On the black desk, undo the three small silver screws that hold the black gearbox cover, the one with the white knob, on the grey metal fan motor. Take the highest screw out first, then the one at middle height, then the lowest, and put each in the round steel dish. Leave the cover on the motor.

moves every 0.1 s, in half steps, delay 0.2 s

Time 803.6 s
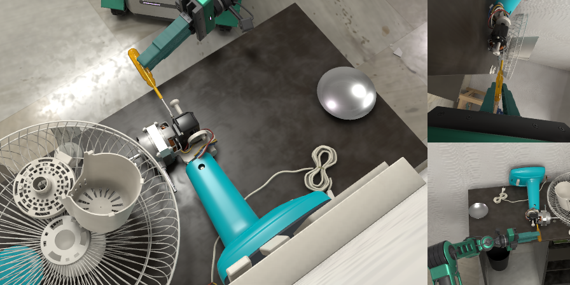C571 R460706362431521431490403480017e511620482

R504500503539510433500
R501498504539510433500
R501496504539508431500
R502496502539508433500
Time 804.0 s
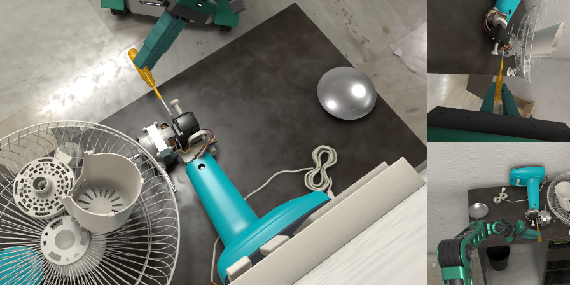C571 R460706362447567449447426458017e485598482

R502496502537508436500
R500498502536508438500
R499498504534508440500
R499500504532508442500
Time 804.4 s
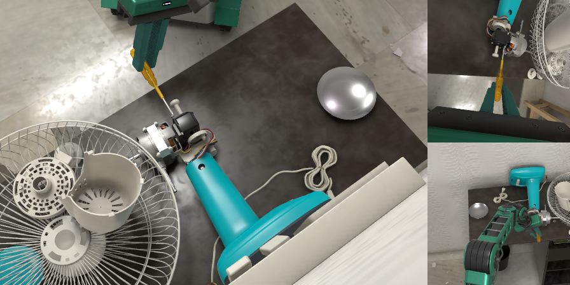C571 R461706363478593471422465449017e465593477

R497500504532510442500
R498500502534508442500
R498502502536510438500
R497502504537510436500
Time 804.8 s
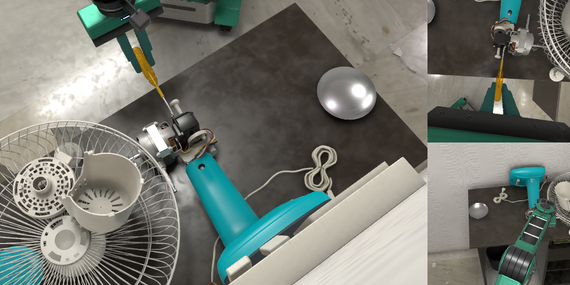C571 R462706363517598494414511451017e436599466

R496500503537510436500
R496500503537510434500
R497500506537510434500
R497500506539510435500
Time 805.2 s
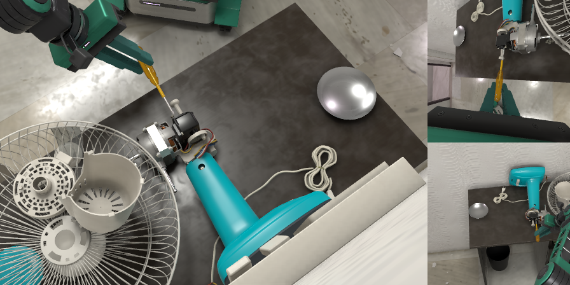C571 R462705363556581515426558465017e406625454

R501502508541510433500
R503504508541510433500
R499504508536510440500
R501504510529508451500
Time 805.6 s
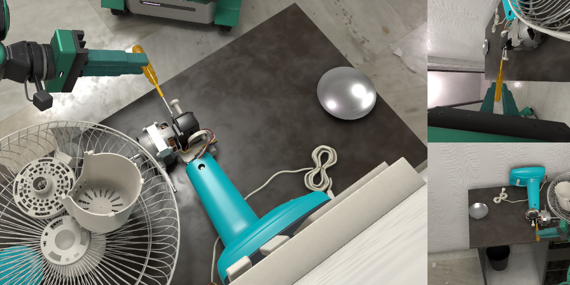C571 R462704363587542527459591489017e392661447

R501502508518504470500
R503500506508502487500
R505496507503500496500
hold
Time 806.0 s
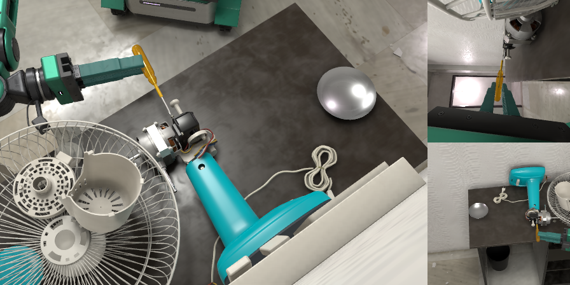C571 R461705363596505527492599510017e390685447

hold
hold
R501498506
R501498506500502502500
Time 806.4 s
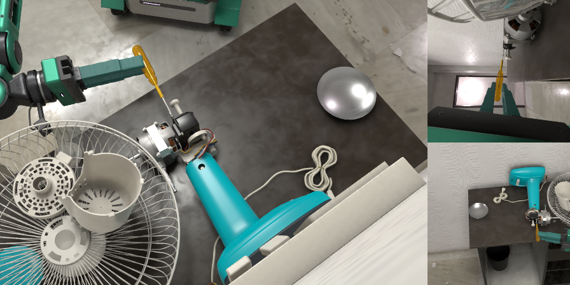C571 R461705363596503527494599511017e391686447

R501498504
R502496502
R506496503
R507496505498498502500
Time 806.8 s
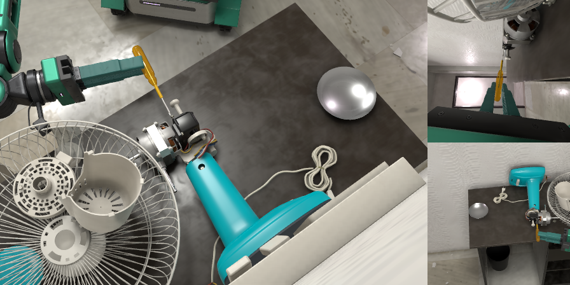C571 R461705362596504526493599511017e391686447

R505496505492496511500
R505496505485494524500
R503492506474494541500
R503494506467492554500
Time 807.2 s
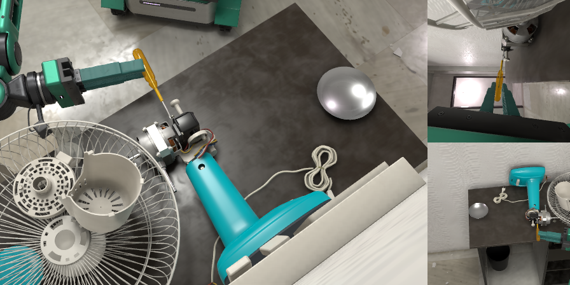C571 R462706361596508527489599510017e393684446

R501492506462490560500
R503498504462488560500
R501496504462488560500
R501498504464488560500
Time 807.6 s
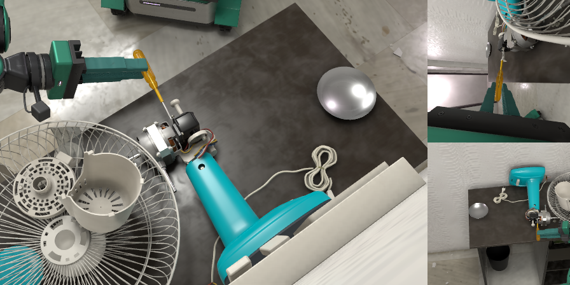C571 R462706361582551525451586485017e395651448

R501498504464488562500
R501500504464490562500
R503498504464490562500
R501496504466488560500e655416535
